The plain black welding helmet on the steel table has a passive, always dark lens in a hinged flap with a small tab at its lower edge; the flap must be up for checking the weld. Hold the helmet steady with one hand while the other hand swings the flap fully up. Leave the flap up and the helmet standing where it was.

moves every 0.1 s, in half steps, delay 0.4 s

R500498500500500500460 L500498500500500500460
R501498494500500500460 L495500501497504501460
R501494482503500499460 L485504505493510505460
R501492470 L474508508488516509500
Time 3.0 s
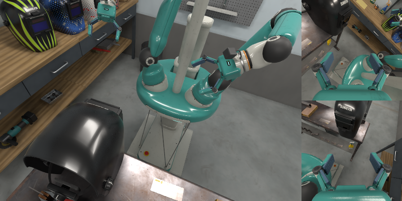C548 R459593416495564423401487495096e533558472 L547593362420560508481463591096e634559416

R500490463503500499500 L468510512484520512500
R501490454503500499500 L463512513481522512500
R501488450503500499460 L460514514479524516460
R502488448503502499460 L459514511476524518460
R503488446504502500460 L459512511475524520460
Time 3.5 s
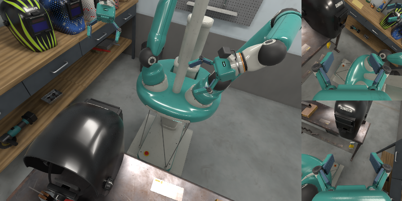C548 R460592412496565424401488495096e529559482 L544594363419558511488467594096e634558415

R503486446504500500460 L459512511476522521468
R503488446504500498460 L460512509476518521500
R503490446504500498472 L461512508475516523500
R503490446503500499500 L462512506474516525500
R502492448503500499500 L461512503472514525500
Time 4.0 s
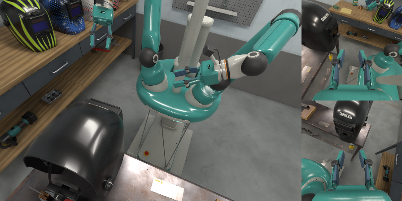C548 R460590397496568427401489495035e509563495 L532598367414547519516489598033e630557409

R502492448503500499500 L461512503472512525500
R502492448503500499500 L462514501472510525500
R503492446503500499500 L463516500472506525500
R503494446504500498500 L463516497470504524500
R503494446504500498500 L463518497468502523500
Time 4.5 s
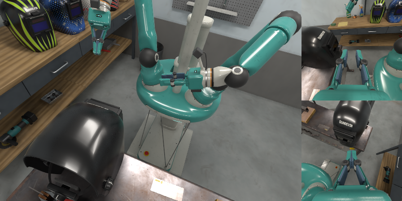C548 R460588383497571430401490494000e494561488 L521602368408532523529518594023e624557402

R502496448504500500500 L464520495468500523500
R502496448504500500500 L465522494468498523500
R503496446503500499500 L464524491467496522500
R503498446504500498500 L464526491466494520500
R502500448 L467528490465494517500
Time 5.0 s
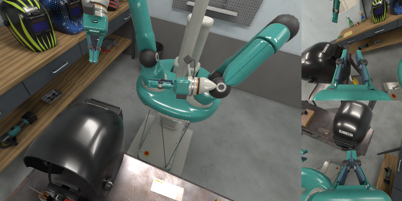C548 R461586368498574433401492494000e486558475 L511607368404517520526549583023e616557392

R502500448503500499500 L467532490464492514500
R502500448503500499500 L467536490464490514500
R503502446503500499500 L468538488464490511500
R503502446504500500500 L470540488463488509500
R502504448505500499500 L472542489464488507500
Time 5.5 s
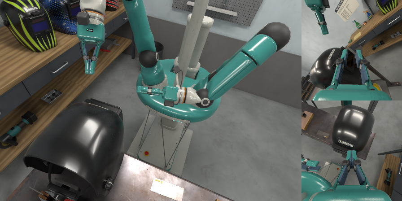C548 R462587353499577436400493494000e482557460 L501615365401504513511575565023e604560381

R501506450 L474546490464488502500
R502508448503502499500 L476546489462488501500
R503510451503502499500 L480546491463490500500
R504510456503500499500 L483544493467492497500
R502510464503500499500 L487536495472492496500
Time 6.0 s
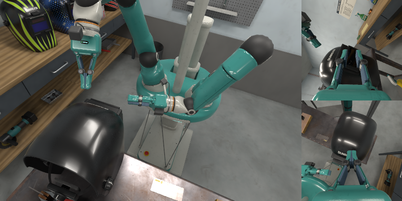C548 R462588339500580440400494493000e480558443 L492627362400498503499593537023e589566371

R501508473 L490528497479494497500
R502506480500500500500 L494522499484496496500
R502502485 L497514498490498497500
R502500492500500500500 L497508501494498499500
R501498498
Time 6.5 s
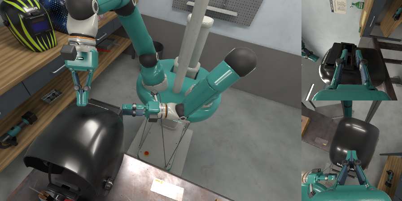C548 R462591327500582442400495494000e479561429 L487639360400499495498600507023e578574364

hold
hold
hold
hold
hold
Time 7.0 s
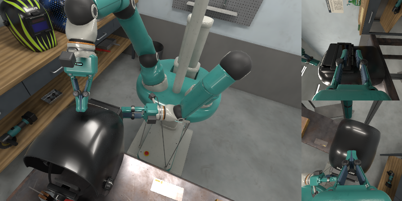C548 R463592324500582443400495494000e479563425 L486642359400500493500600500023e575577363

R501494503 L502494501
hold
hold
hold
R502502501
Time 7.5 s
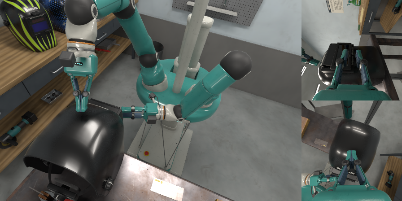C548 R463592324500582443400495494000e479563425 L487642359400500493500600500023e575577363

R502512501
R499520502
R499520502
R501512503
R501504503
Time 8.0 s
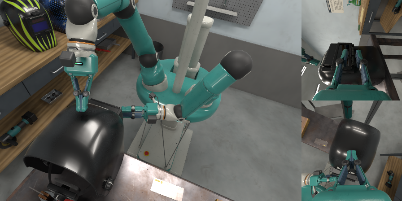C548 R463593324500582442400495494000e479563425 L487642359400500493500600500023e575576363

R500502500
hold
hold
L497498498
R501500503 L480496491
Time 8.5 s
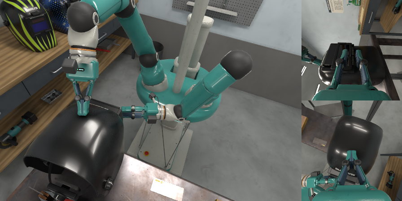C548 R463597324500582442400495494000e479562427 L487642359400500493500600500023e575576363

R501504503 L462494483
R501506503 L455494479
R500508500 L458496481
L469498485
R500510500 L480498491498502499500
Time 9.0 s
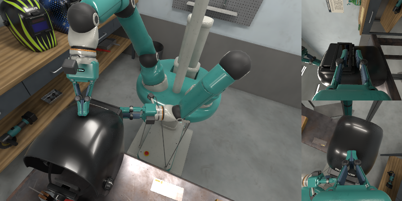C548 R463597324500582442400495494000e479562427 L484641358400500493500600500023e574577363

L491498495
L497496498500500500500
L500498500
L500498500500500500476
hold
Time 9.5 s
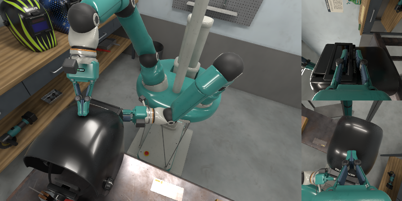C548 R463597324500581442400495494000e478562427 L475641353400500494500600499023e570579363

hold
hold
hold
hold
hold
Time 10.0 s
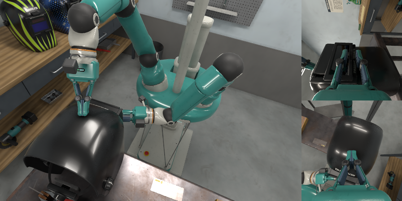C548 R463597324500581441400495494000e478562427 L475641353400500494500600500021e570579363

hold
L500496500502500501500
L502494508508500498500
L505490515517500494500
L508488523526500492500
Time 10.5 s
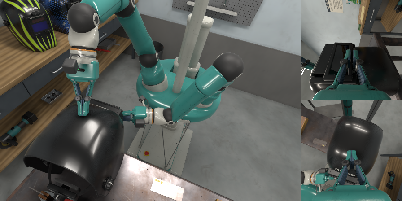C548 R463597324500581442400495494000e478562427 L475641353400500494500600500005e570579363

L508484526531498490500
L510482527534498489500
L508480526534500489500
L509478524534500489500
L508476523534500489500
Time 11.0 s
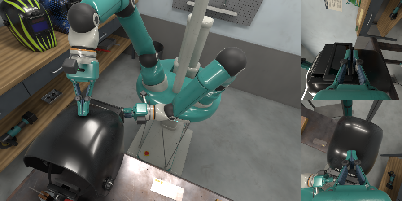C548 R463597324500581442400495494000e478562427 L476640357400507494506599516005e571576366

L509474521533500491500
L507470520533500491500
L506470517532500488500
L506468517532500488500
L505468515531500490500
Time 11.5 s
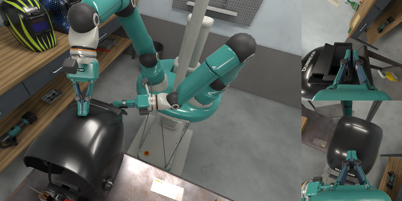C548 R463597324500581441400495494000e478562427 L478635364402519499516587547005e578567373

L505466512531500490500
L503466511533500491500
L504464509533500491500
L503464506533500491500
L501464505533500491500
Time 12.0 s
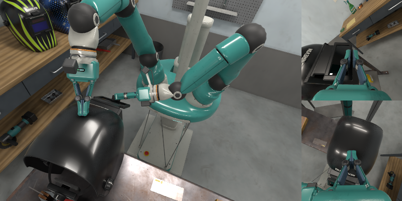C548 R463597324500581441400495494000e478562427 L480628369405529507525564572005e585562380

L501464503533500491500
L500464500533500491500
L500464500533500491500
L499462497533500491500
L499464495533500491500
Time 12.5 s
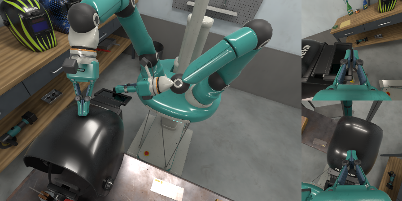C548 R463597324500581442400495494000e478562427 L481619371408536517530534589005e590559383

L497464494533500491500
L496464491533500491500
R500510500 L494466490532500493500
L495470488529500494500
L496474491525500496500
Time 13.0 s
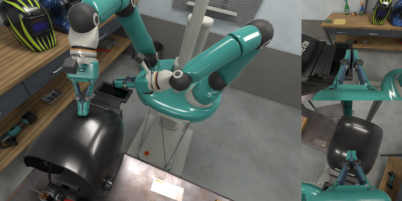C548 R463597324500581442400495494000e478562427 L481611370412539529532500595005e591559383

L496480491518498497500
L497484494513498498500
L498490496506500501500
hold
hold
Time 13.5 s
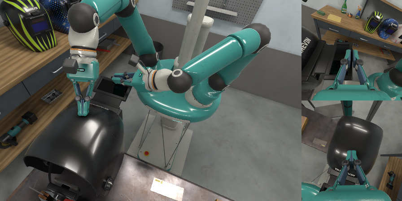C548 R463597324500581442400495494000e478562427 L480604367416537540530471591005e588561380

L498496499499500502524
hold
hold
hold
hold
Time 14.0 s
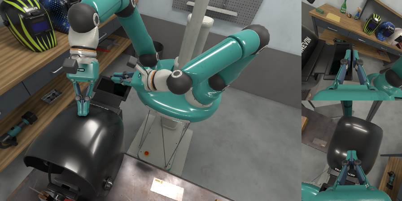C548 R463597324500581442400495494000e478562427 L480603367417536541530466589005e587562379

hold
R500508500 L502498501
R500498507 L512494495
R501484514503500499540 L527488490
R500470528502500501540 L542480487
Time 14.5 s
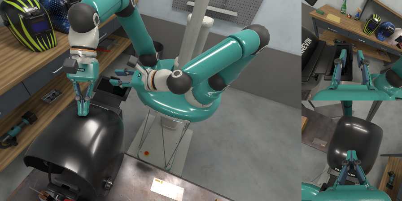C548 R463597324500581442400495494000e478562427 L480602367416536541530467589030e587562378

R502458540500500500540 L555476488500500500540
R501458554500500500540 L566476494500500500540
R500462560500500500540 L571476504500500500540
R500466564500500500540 L572478518500500500540
R501470567500500500540 L570482531500500500540
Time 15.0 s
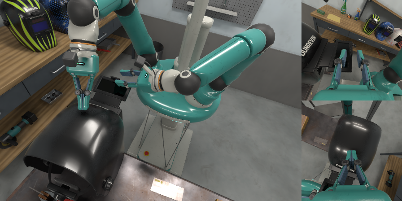C548 R463593328500582443400495494002e479561429 L486600364416536541530467589030e592561379

R502476565500500500540 L560488541500500500536
R499480557500500500536 L546494545
R499486546 L532498541
R500490532 L521498533
R500494516 L511498518
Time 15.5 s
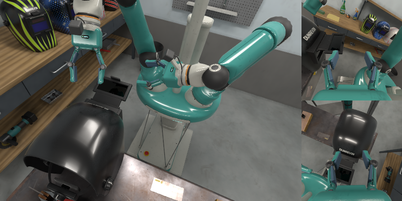C548 R463585345500582442400495494068e480558444 L505595368416535540529467590080e607557387

hold
R500498500
hold
hold
hold
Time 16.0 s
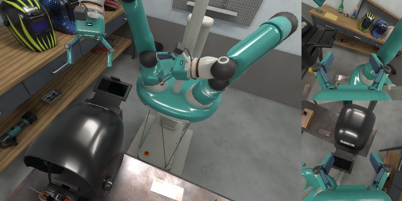C548 R463582354500582442400495494096e481557453 L512594376416535540529467590096e616556395

hold
hold
hold
hold
hold
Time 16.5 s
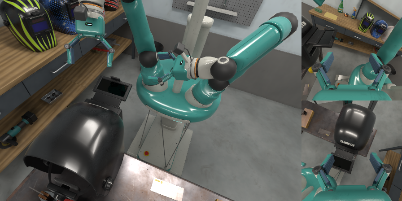C548 R463582354500582442400495494096e481557453 L512595376416535541529467590096e616556395

hold
hold
hold
hold
hold
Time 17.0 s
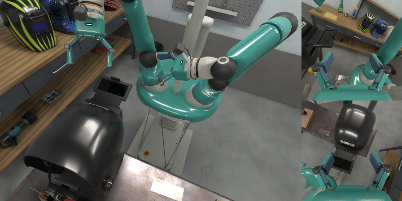C548 R463582354500582442400495494096e481557453 L512595376416535541529467590096e616556395

hold
hold
hold
hold
hold
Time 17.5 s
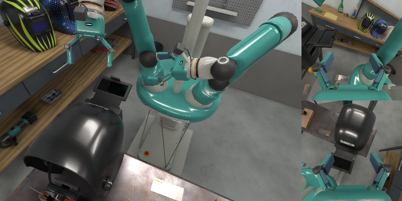C548 R463582354500582442400495494096e481557453 L512595376416535541529467590096e616556395

done
